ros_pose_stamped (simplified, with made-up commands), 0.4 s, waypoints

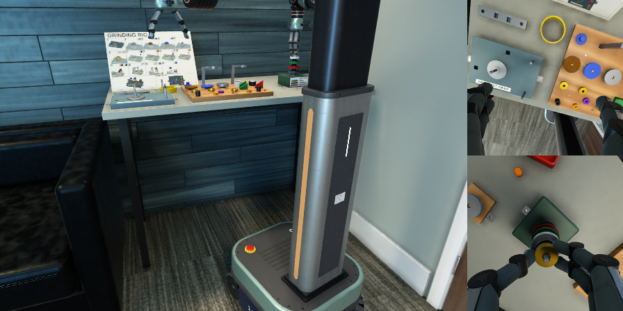R 486 -385 1022, -1 0 -100, -51 86 1, 20, tips 0 -19 145, 12 18 146, -12 18 147. L 563 239 1105, 0 0 -100, 0 -100 0, 126, tips 0 75 145, 12 -74 147, -12 -74 147. Base. Camera -677 709 1124, 78 -49 -39, -53 -85 -1
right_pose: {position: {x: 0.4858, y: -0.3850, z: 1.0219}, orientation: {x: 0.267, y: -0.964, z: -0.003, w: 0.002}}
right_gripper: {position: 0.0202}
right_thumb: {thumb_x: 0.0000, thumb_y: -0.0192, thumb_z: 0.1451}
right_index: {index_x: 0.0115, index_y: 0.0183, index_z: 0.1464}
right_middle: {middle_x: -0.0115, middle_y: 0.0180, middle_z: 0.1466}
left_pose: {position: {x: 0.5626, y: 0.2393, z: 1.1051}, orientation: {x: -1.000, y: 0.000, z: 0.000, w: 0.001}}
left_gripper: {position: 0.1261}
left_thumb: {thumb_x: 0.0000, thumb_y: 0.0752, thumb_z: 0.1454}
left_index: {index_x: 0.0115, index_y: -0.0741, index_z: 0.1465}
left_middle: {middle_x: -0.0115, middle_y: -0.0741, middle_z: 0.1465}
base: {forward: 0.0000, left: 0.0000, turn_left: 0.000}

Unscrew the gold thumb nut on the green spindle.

right_pose: {position: {x: 0.4867, y: -0.3838, z: 1.0228}, orientation: {x: 0.662, y: -0.749, z: -0.002, w: 0.001}}
right_gripper: {position: 0.0056}
right_thumb: {thumb_x: 0.0000, thumb_y: -0.0030, thumb_z: 0.1386}
right_index: {index_x: 0.0115, index_y: 0.0050, index_z: 0.1416}
right_middle: {middle_x: -0.0115, middle_y: 0.0057, middle_z: 0.1417}
left_pose: {position: {x: 0.5627, y: 0.2393, z: 1.1050}, orientation: {x: -1.000, y: 0.000, z: -0.001, w: 0.001}}
